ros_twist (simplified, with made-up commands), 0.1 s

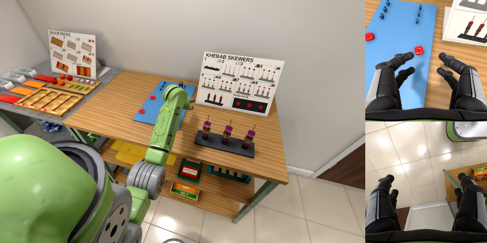R 369 -438 759, 0 0 -100, 0 100 0, 126, tips 18 -74 147, 18 74 147, -18 74 147, -18 -74 147. L 678 351 946, 66 23 -72, 33 -94 0, 50, tips 18 33 147, 18 -33 147, -18 -33 146, -18 33 147. Base. Head 29 46. Camera 103 38 1488, 61 33 -72, 48 -88 0

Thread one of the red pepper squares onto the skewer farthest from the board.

right_twist: {linear: {x: 0.000, y: 0.000, z: 0.000}, angular: {x: 0.00, y: 0.00, z: 0.00}}
right_gripper: {position: 0.126}
right_thumb: {thumb_x: 0.000, thumb_y: 0.000, thumb_z: 0.000}
right_index: {index_x: 0.000, index_y: 0.000, index_z: 0.000}
right_middle: {middle_x: 0.000, middle_y: 0.000, middle_z: 0.000}
right_ring: {ring_x: 0.000, ring_y: 0.000, ring_z: 0.000}
left_twist: {linear: {x: 0.168, y: 0.131, z: -0.092}, angular: {x: 0.00, y: -0.08, z: 0.26}}
left_gripper: {position: 0.050}
left_thumb: {thumb_x: 0.000, thumb_y: 0.000, thumb_z: 0.000}
left_index: {index_x: 0.000, index_y: 0.000, index_z: 0.000}
left_middle: {middle_x: 0.000, middle_y: 0.000, middle_z: 0.000}
left_ring: {ring_x: 0.000, ring_y: 0.000, ring_z: 0.000}
cmd_vel: {linear: {x: 0.000, y: 0.000}, angular: {z: 0.00}}
head: {pan: 0.00, tilt: 0.00}
